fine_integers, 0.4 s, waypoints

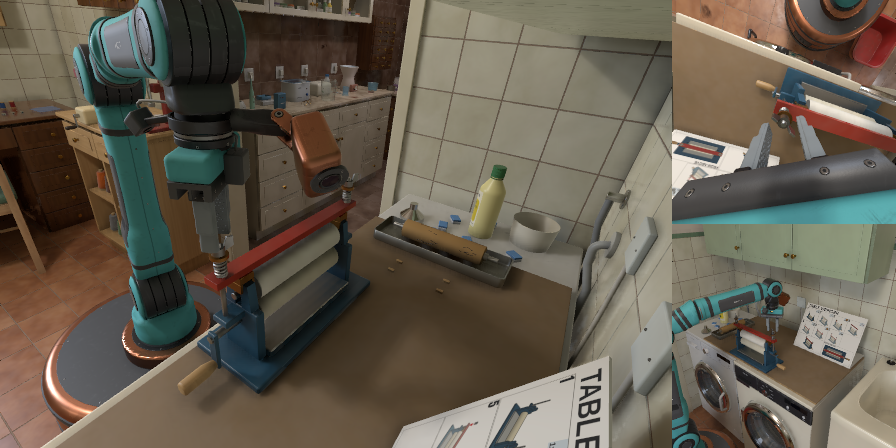R 447 -391 266, 0 0 -100, -6 100 0, 35. Base. Camera 626 -764 510, -6 87 -49, 99 10 7
44651,-39122,26584,914,-31383,-27,3550,0,0,0

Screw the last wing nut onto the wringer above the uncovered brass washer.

40825,-36087,32876,923,-31396,-16,7550,8,6,0
